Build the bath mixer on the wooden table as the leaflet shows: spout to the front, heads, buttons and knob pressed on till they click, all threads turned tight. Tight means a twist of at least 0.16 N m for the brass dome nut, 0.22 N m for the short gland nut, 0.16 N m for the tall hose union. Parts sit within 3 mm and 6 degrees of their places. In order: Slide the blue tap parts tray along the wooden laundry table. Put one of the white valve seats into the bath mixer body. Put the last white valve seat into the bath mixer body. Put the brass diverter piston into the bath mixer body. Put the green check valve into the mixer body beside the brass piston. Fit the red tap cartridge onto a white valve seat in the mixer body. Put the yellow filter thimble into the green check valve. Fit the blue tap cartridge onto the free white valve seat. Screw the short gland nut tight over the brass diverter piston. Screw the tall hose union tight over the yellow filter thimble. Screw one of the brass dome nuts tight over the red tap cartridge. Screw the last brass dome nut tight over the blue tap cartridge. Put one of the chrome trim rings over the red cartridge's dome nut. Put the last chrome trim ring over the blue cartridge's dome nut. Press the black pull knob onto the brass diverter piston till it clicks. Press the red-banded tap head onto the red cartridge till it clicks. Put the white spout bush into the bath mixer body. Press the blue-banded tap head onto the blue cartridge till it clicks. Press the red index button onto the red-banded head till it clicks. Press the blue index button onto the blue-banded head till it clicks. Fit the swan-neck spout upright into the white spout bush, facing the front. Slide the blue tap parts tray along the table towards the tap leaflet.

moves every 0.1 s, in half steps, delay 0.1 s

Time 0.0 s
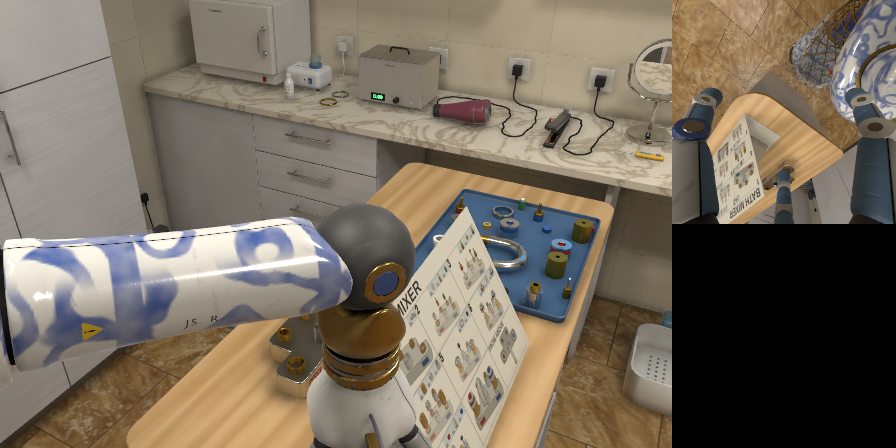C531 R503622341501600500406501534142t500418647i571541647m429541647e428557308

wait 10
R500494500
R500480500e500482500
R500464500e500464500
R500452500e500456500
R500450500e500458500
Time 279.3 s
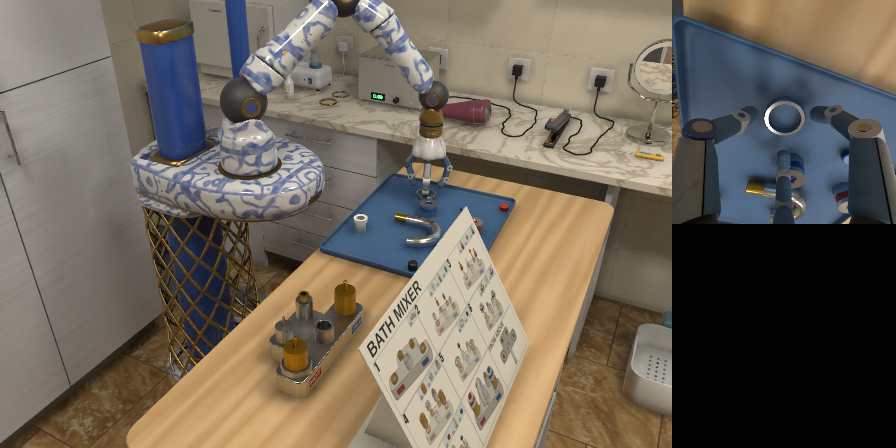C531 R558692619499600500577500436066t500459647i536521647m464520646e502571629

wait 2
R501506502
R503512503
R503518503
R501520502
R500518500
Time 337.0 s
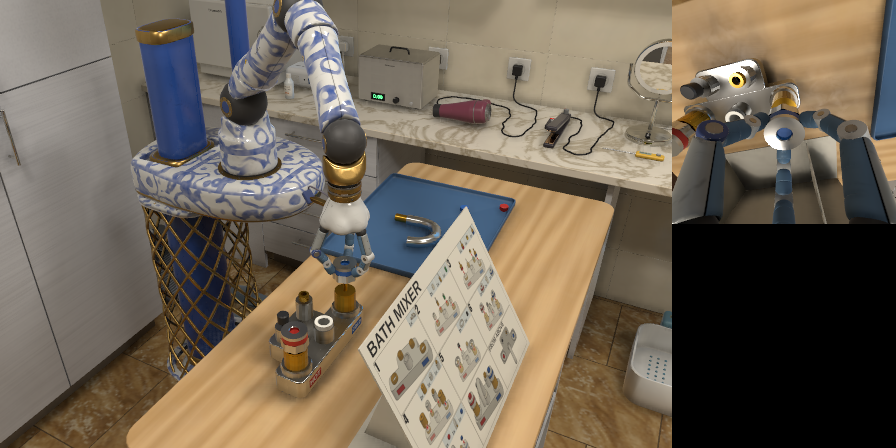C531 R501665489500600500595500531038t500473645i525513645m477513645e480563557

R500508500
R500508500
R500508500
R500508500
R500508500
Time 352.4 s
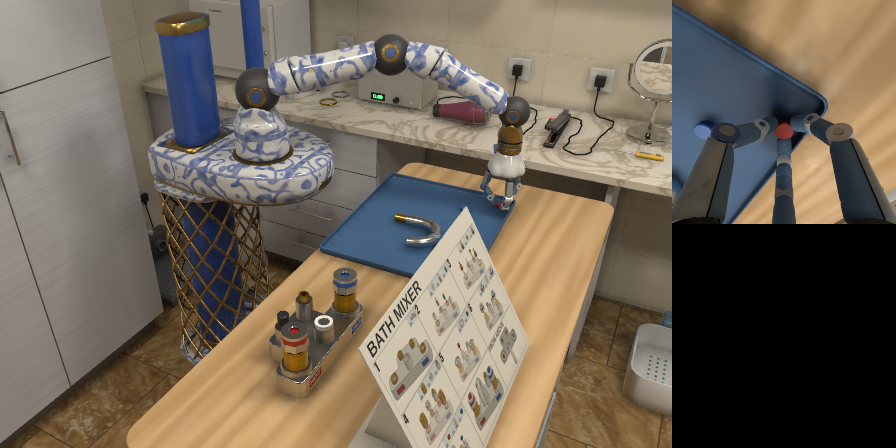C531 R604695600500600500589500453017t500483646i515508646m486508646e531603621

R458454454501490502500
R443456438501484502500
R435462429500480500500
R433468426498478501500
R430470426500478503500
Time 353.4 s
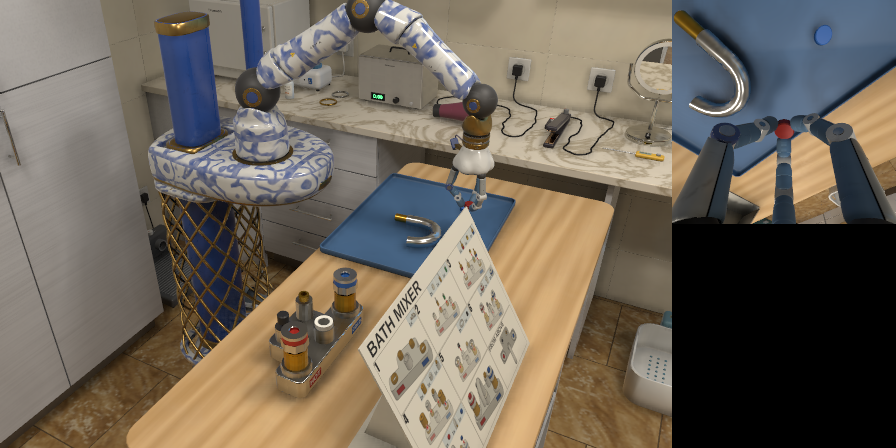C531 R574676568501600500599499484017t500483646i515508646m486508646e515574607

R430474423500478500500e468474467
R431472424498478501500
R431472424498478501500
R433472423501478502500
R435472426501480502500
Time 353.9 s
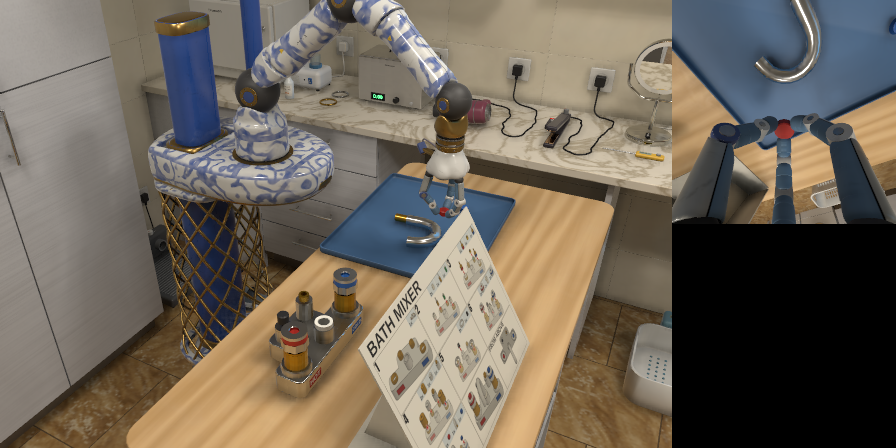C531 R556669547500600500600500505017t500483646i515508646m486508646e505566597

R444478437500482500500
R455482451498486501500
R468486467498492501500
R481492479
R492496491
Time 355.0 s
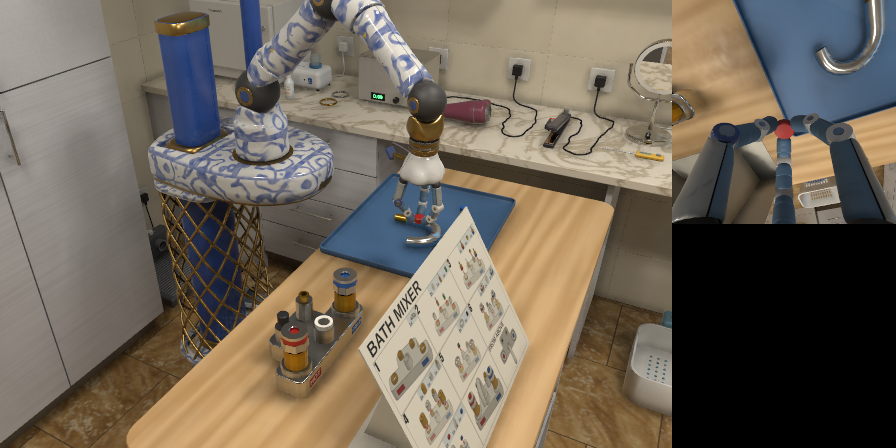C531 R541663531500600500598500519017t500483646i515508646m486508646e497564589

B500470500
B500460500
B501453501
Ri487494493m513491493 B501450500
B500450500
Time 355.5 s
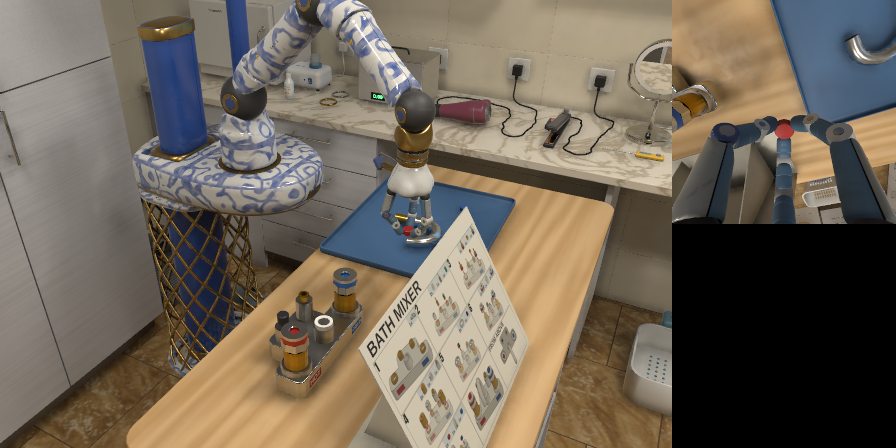C531 R532663516500600500598500519017t500483646i515508646m486508646e489564575

B500454500
B501462500
B501473500
B500485500
hold
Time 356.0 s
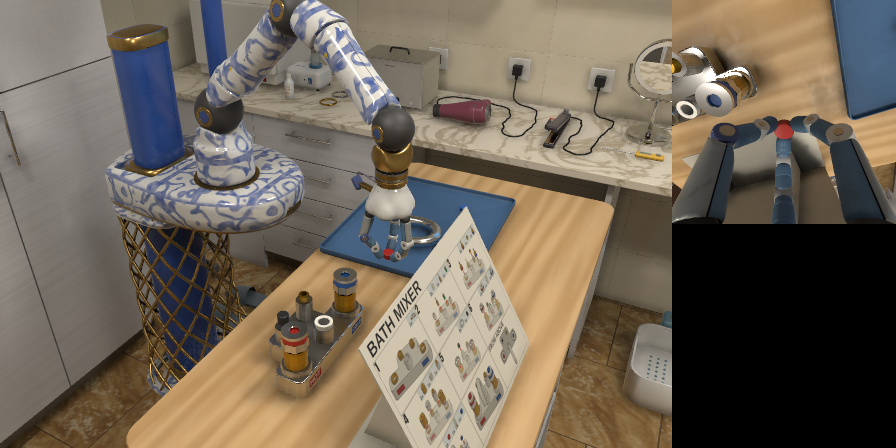C531 R522663497500600500598500519017t500483646i515509646m485508646e478564556

hold
hold
hold
Ri488493494m514493492
hold
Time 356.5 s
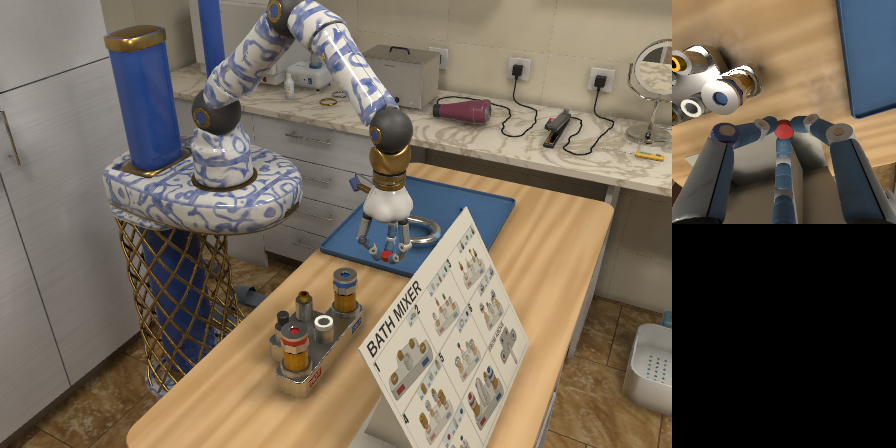C531 R521663496500600500598500519017t500483646i515509646m485508646e478564554

hold
R499500498
R490498490500496500500
R478498476500494500500
R465496459500490500500
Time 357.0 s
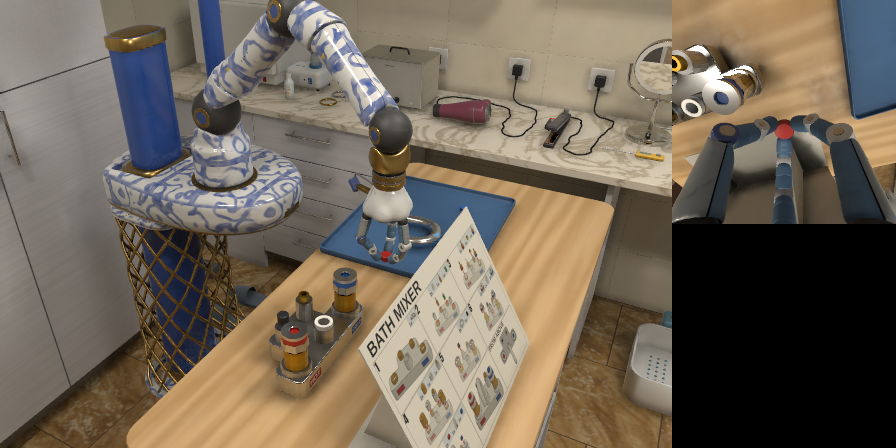C531 R520663495500600500598500520017t500483646i515508646m486508646e477564554

R452496446500484500500
R440494435500480500500
R435494429500480500500
R434494425500480500500
R433494426500478500500
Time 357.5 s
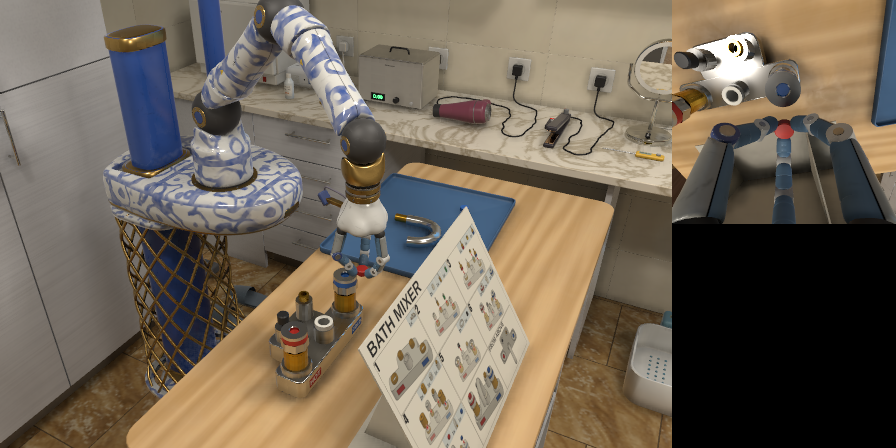C531 R507662480500600500594500534017t500483646i515508646m486508646e472565545

R431494424499478498500
R431496424499480498500
R434498425500480500500
R438500429500480500500
R447504440499482498500
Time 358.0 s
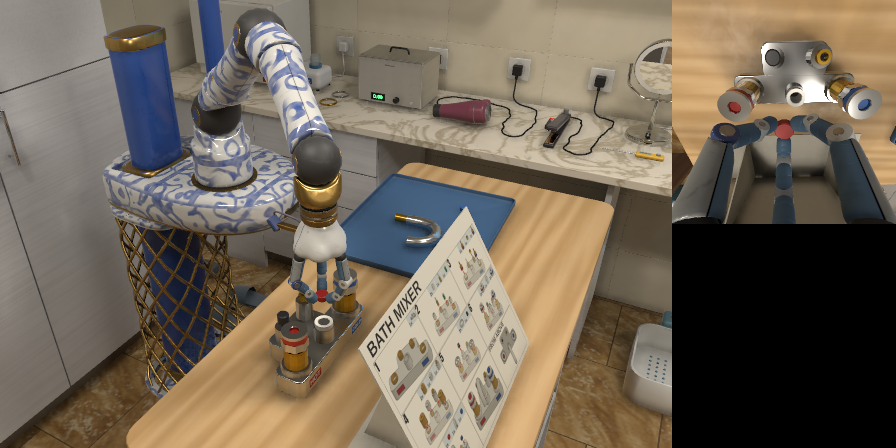C531 R489661460500600501586500552017t500483646i515508646m486508646e463570532

R458508454499488498500
R472512471498494501500
R486512486498498501500e504512492
R496506495
hold
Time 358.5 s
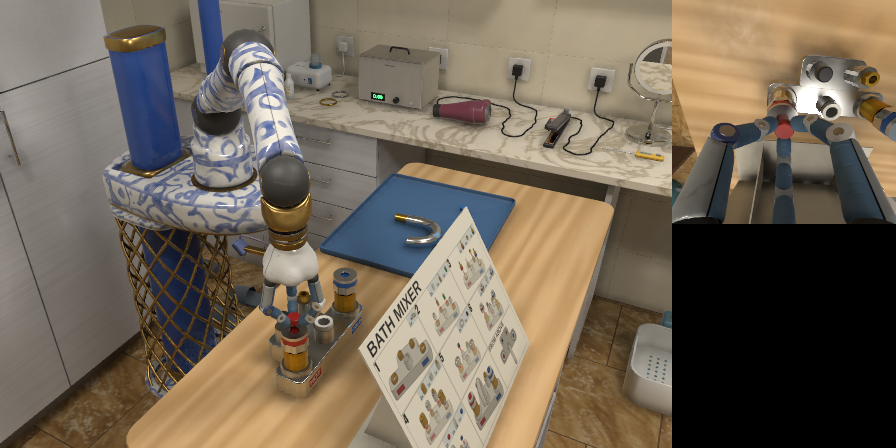C531 R479663450500600501580500560017t500483646i515508646m486508646e459576525

hold
hold
R500500500
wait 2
R500500500
R502502499
R500504497
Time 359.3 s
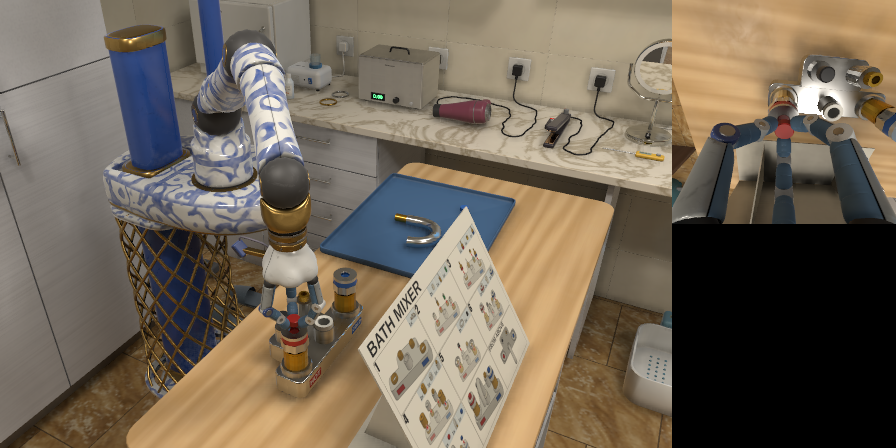C531 R479663449500600500580500560017t500483646i515508646m486508646e460577525

R500506497t500510495m513492493
R500506500
R500508500
R500508500
R500508500
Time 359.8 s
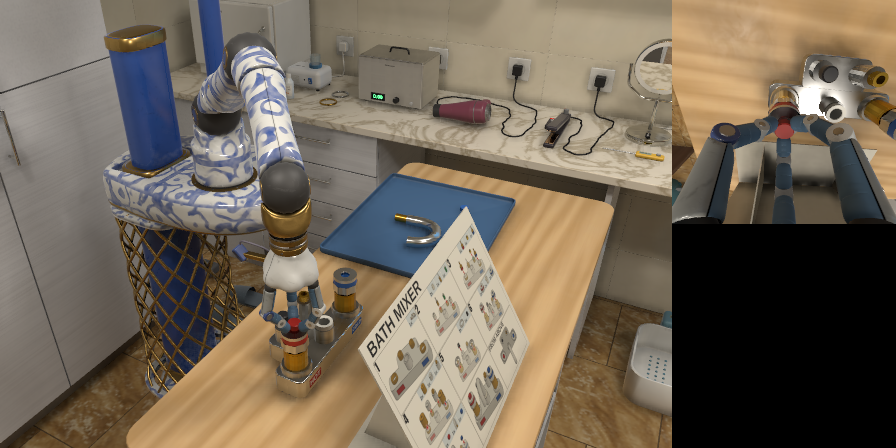C531 R479665449500600500580500560017t500484646i515508646m485508646e460578524

R500508500
R500508500
R500506500
hold
hold
R500500500
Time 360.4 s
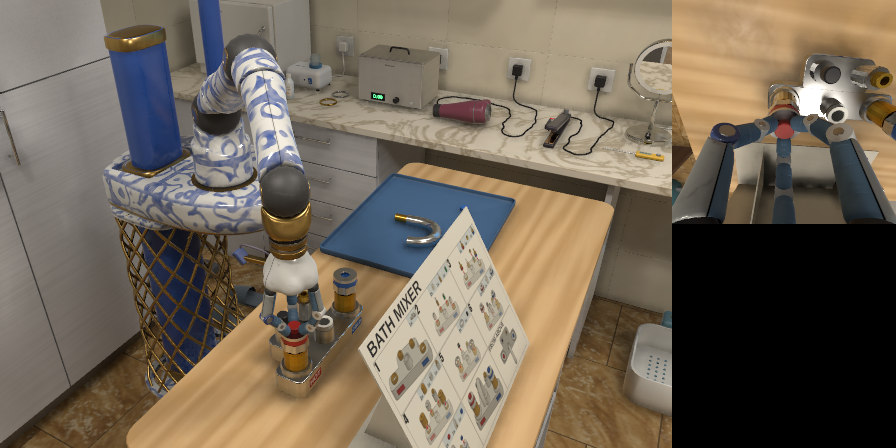C531 R479667449500600500580500560017t500484646i515508646m485508646e460578524

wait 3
Rt500506497i492496496m508495496
Rt500501500i499499500m501499500
Rt500499500i501500500m499500500
Rt500499500i501501500m499501500
Rt500498500i502501500m498501500
Rt500498500i502502500m498501500
Rt500497500i503502500m497502500
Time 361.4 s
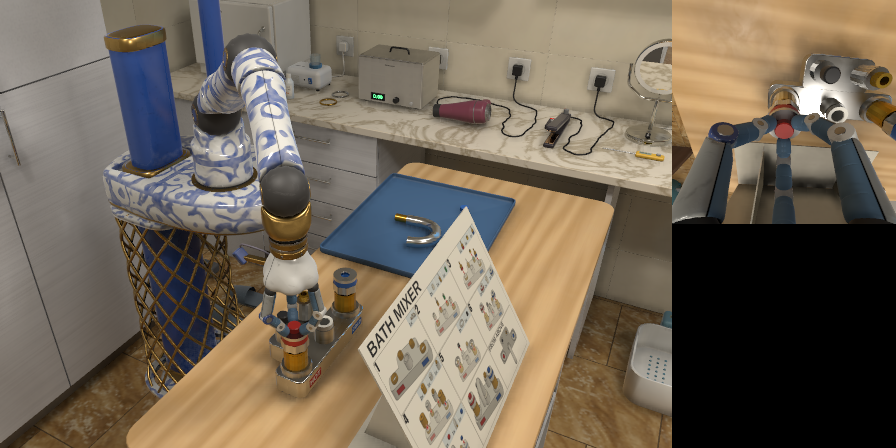C531 R479667449500600500580500560021t500481646i517509646m484509646e460578524

hold
Rt500497500m497502500
Rt500499500
R500498500t500501500i501501500
R500490500
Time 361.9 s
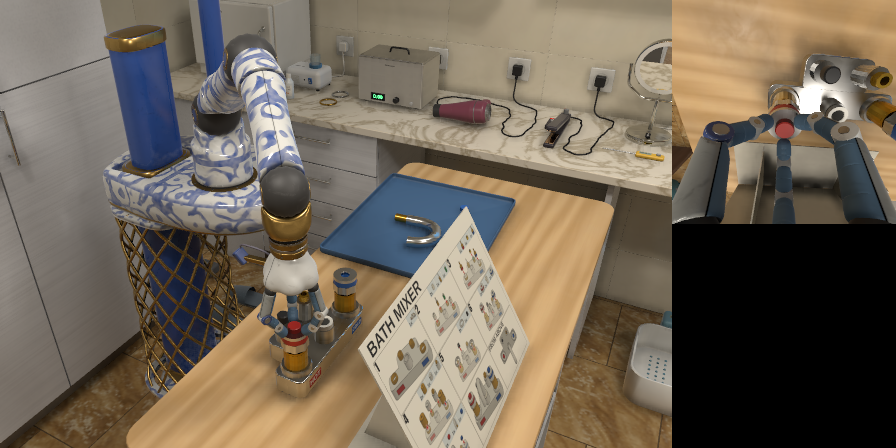C531 R479667449500600500580500560027t500478646i519511646m481511646e460578524

R500482500
R498482501t500499500
R498486501
Rt500498501i500500501
hold
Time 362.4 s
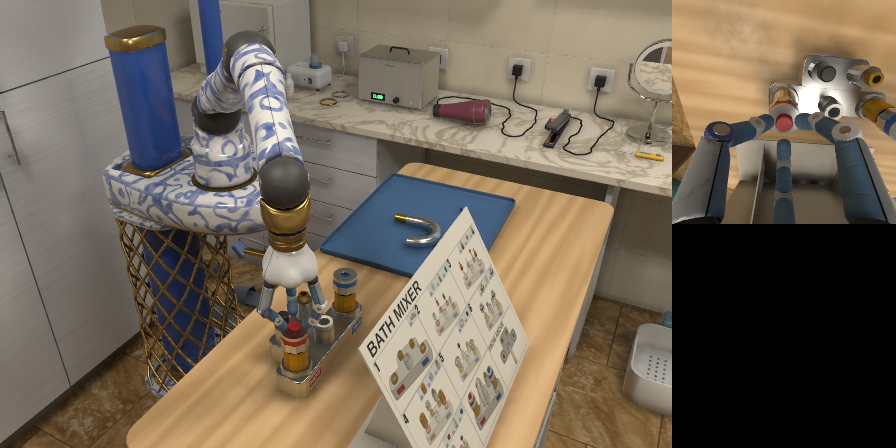C531 R479663449500600500580500560028t500478646i520511646m480511646e459577524

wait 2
Rt500502500i498499500m500500501
Rt500506500i495497500m503498501
hold
Rt500506500i495497500m505497500
Rt500506500i495497500m505497500
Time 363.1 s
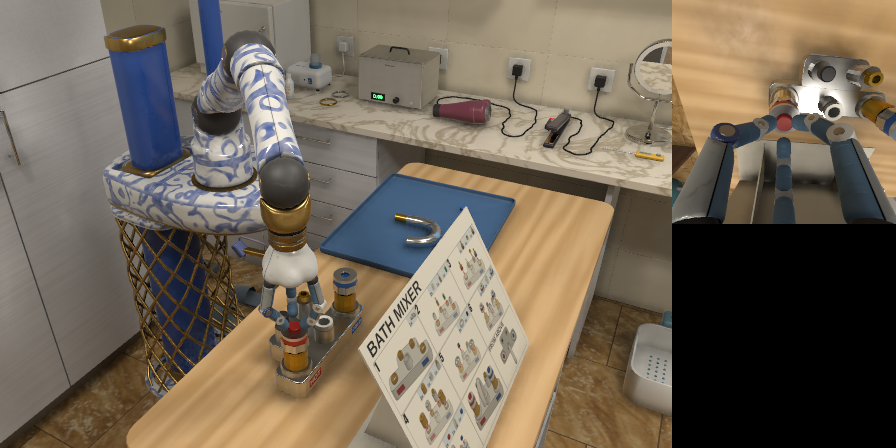C531 R479663449500600500580500560021t500482647i516509647m483510647e459577524

Rt500506500i495497500m505497500
Rt500506500i495497500m505497500
Rt500506499i494497499m506497499
Rt500506499i494497499m506497499
Rt500505500i495497500m505497500
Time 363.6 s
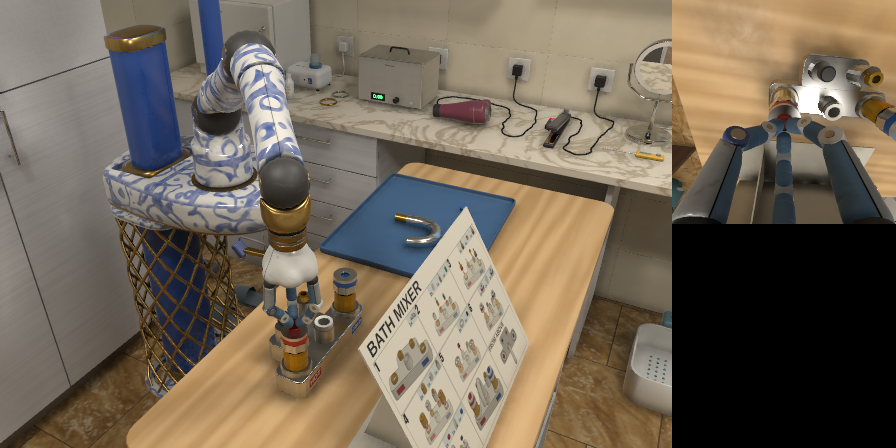C531 R479663449500600500580500560003t500492647i509505647m490506647e459577524

Ri496497500m504498500
R500504500t500501499i498498499m502499499
R500508500t500506497i493496496m506496496
R500512500m506496496
R500514500
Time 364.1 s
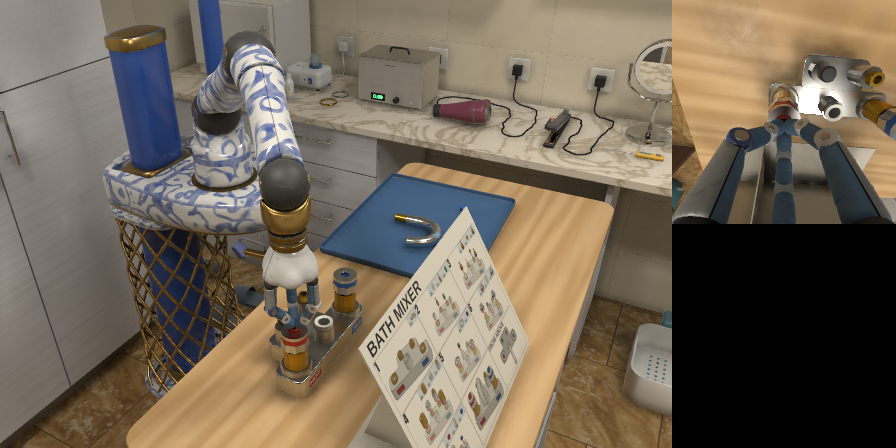C531 R479664449500600500580500560000t500493647i506504647m493504647e459577524

R500508500t500508496i490494494m509494495
R502498499t500512494i485491491m514492492
R502496499t500513493i484490490m515491490
R500496500
hold
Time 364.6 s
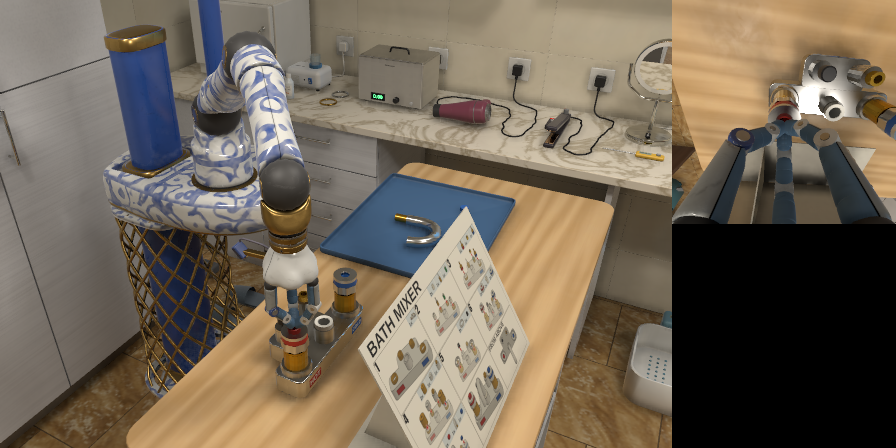C531 R479664449500600500580500560000t500494647i506504647m494504647e459577524

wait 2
Rt500507495i490493492m510494493
Rt500494498i503501497m497501497
Rt500483500i514507500m487507500
Rt500483501i515509501m485509501
Rm488507502
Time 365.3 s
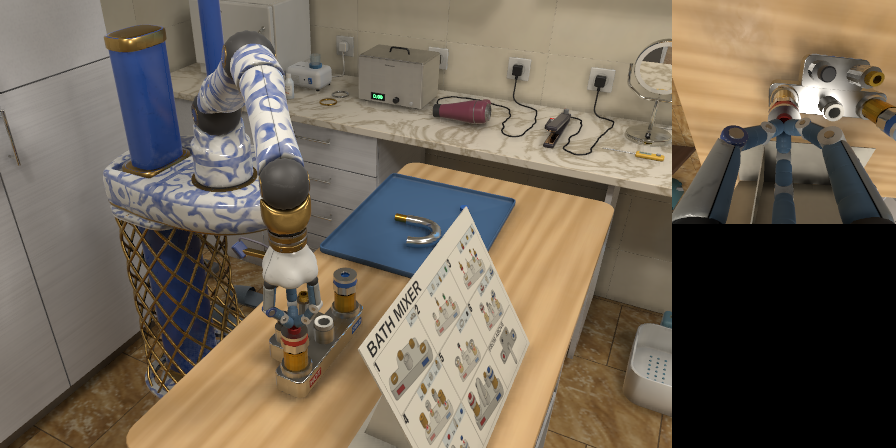C531 R479664449500600500580500560006t500488646i509505645m491505645e459577524

Rt500495500
hold
R500498500
R500486500
R503470503
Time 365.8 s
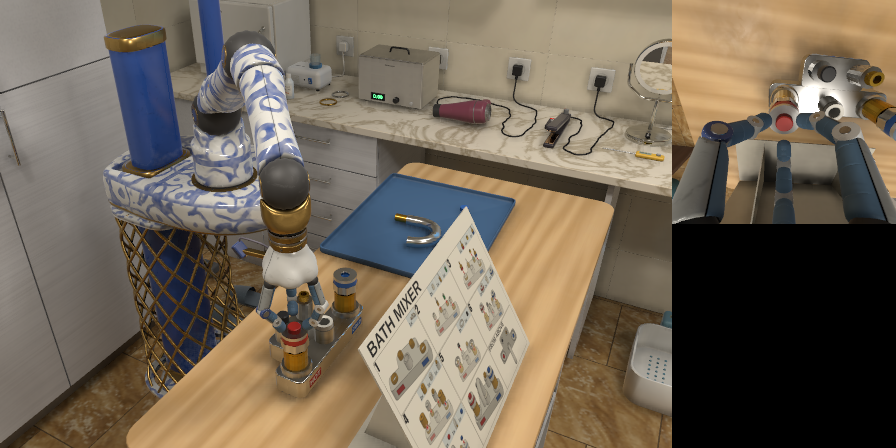C531 R479663449500600500580500560033t500476647i521513647m479512647e459577524

R514460524
R534460552
R549478574
R557498587
R560512590
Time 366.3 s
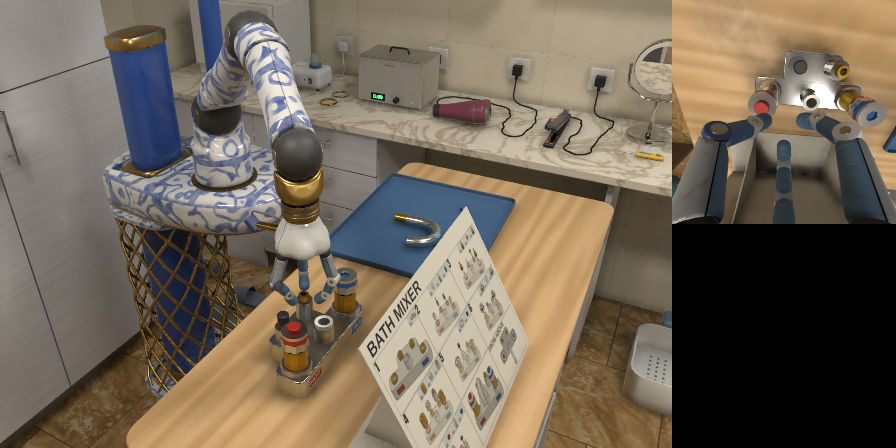C531 R485656459500600500580500560033t500475647i521513647m479512647e461568533

R561518592
R560520590
R560520590
R560520590e526486546
R560520590
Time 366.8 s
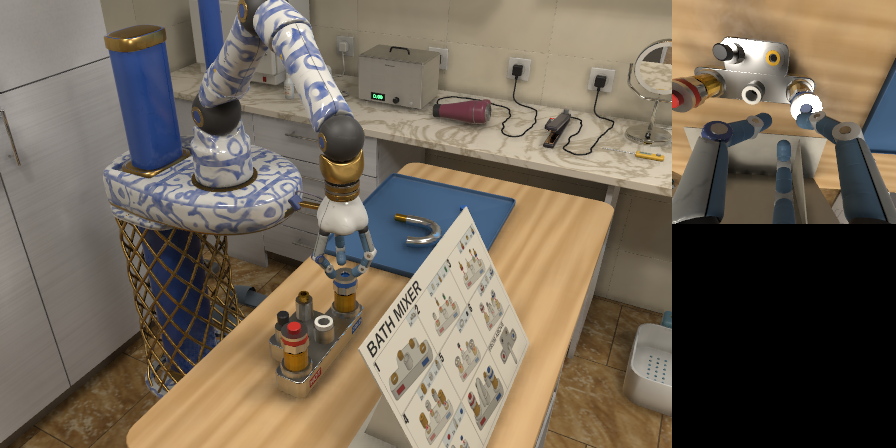C531 R502660483500600500580500560033t500475647i521513647m479512647e466560546

R562520589
R559520589
R559520589
R560520590
R560520590
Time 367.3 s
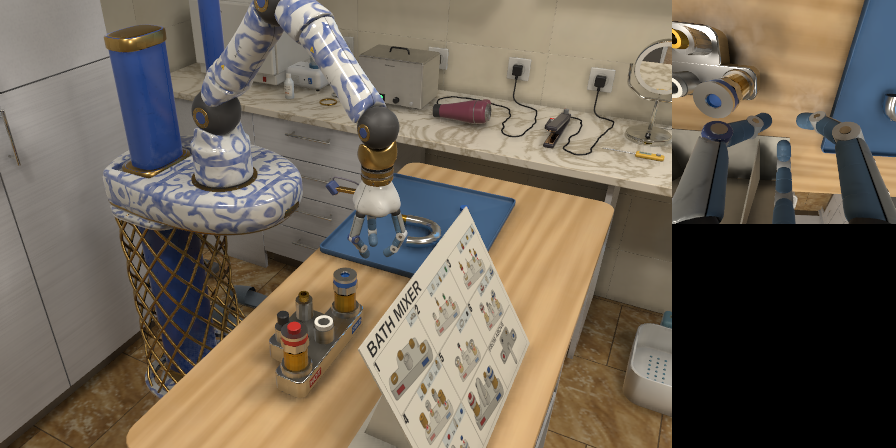C531 R518666507500600500580500560033t500475647i521513647m479512647e472558557

R560520590
R560520588
R560520588e535512541
R559520589500500500500e535516544
R560520590
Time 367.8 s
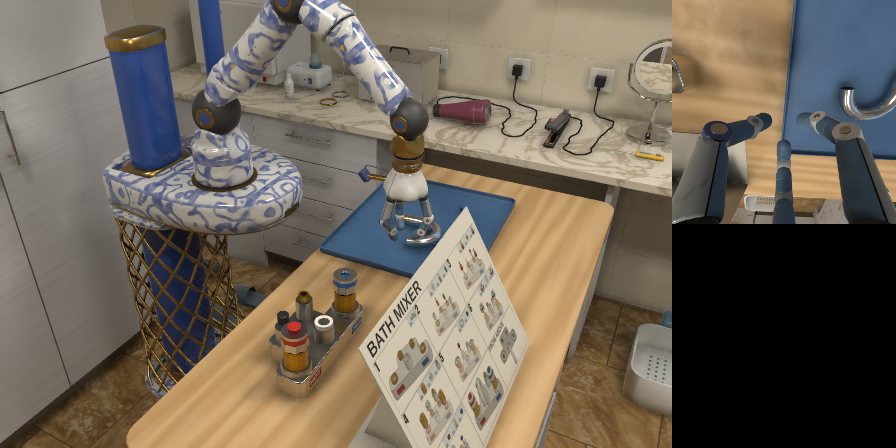C531 R534672531500600500580500560033t500475647i521513647m479512647e480560567

R560522590
R562520589
R559520589
R559520589
R560520590
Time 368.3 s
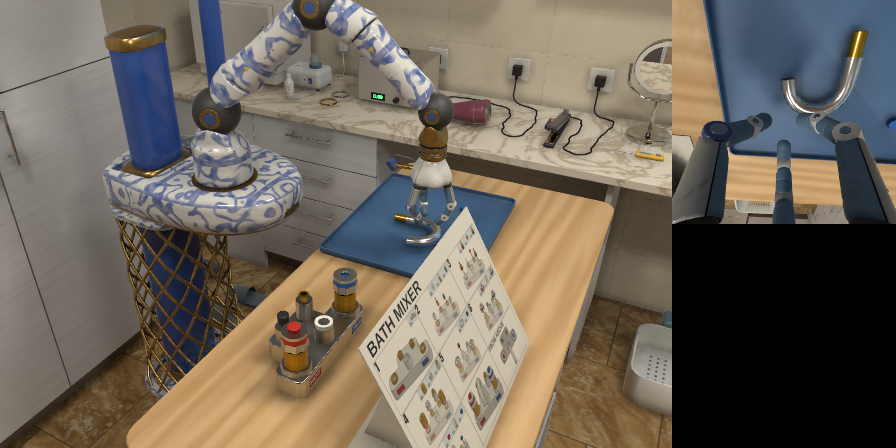C531 R551677555500600500580500560033t500475647i521513647m479512647e489566578

R560522590
R560522588
R560520588
R560522588
R557524587e533558548
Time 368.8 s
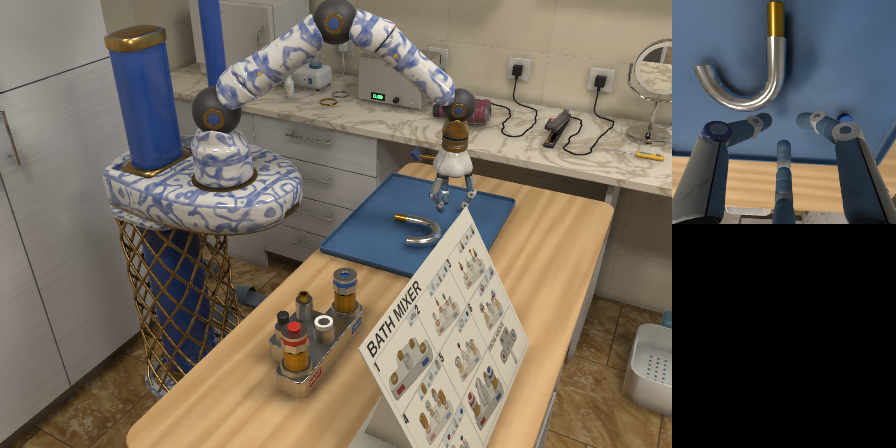C531 R567683579500600500580500560033t500475647i521513647m479512647e499577589

R552526577
R542526561
R526524538
R514520520
R506512508
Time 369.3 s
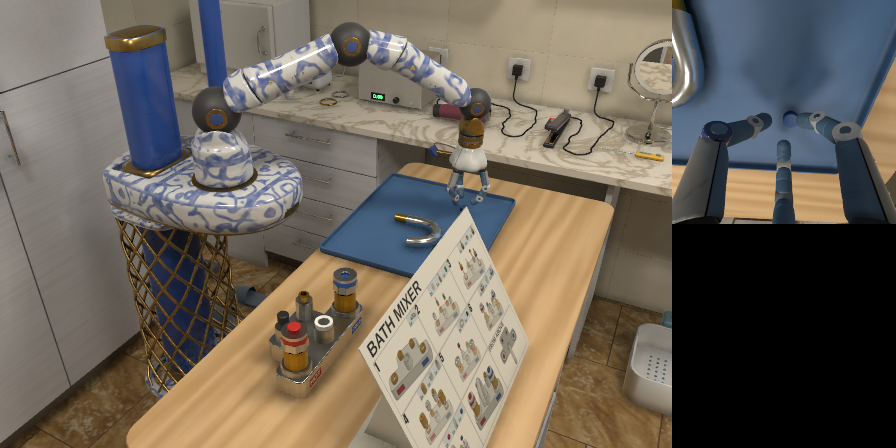C531 R579690597500600500580500560033t500475647i521513647m479512647e506591598

hold
R500500500
hold
hold
hold
R500510500
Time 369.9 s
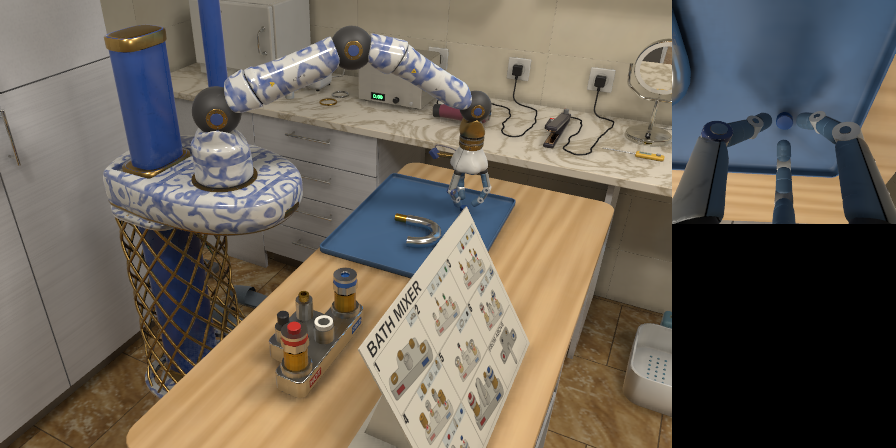C531 R580691599500600500580500560033t500475647i521513647m479512647e507593598

R501522502
R501524502
R500516500
R500508500
hold
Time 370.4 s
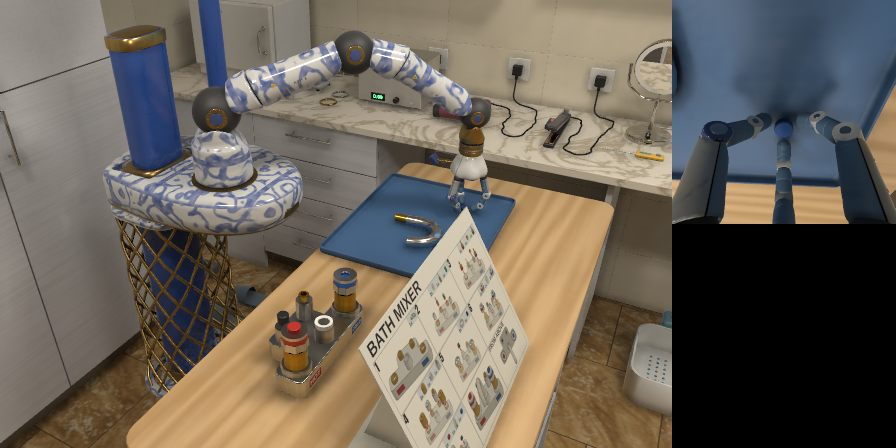C531 R580696599500600500580500560033t500475647i521513647m479512647e508596598

R500500500
hold
Rt500503500i497498500m503499500
Rt500505500i495497500m505498500
Rt500505500i495497500m505497500
Rt500505500i495496499m505497500
Rt500505500i495496499m505497500
